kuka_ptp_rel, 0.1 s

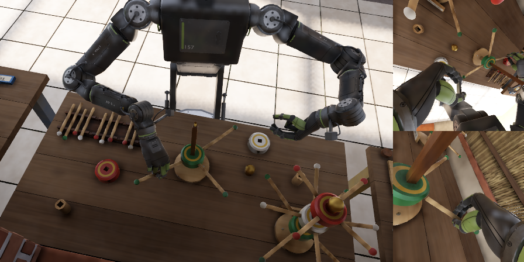R joints 39 46 -55 120 27 -62 25, 482 -135 126, 28 -8 -96, 79 59 18, 7, tips 17 36 124, 24 58 126, 6 58 125, -10 43 56, -22 42 51. L joints 44 69 -35 102 120 -96 88, 361 249 277, -45 -87 -21, -27 -9 96, 30, tips 15 -24 124, 23 -70 126, 7 -69 125, -10 -40 66, -21 -39 60. Torso joints 426. Base. Camera 893 -44 1073, -52 3 -85, -2 100 5

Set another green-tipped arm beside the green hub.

R: PTP_REL {A1 0.04, A2 -0.17, A3 -0.03, A4 0.16, A5 -0.11, A6 -0.29, A7 0.12}
R: GRIP(0.0)
L: GRIP(30.0)
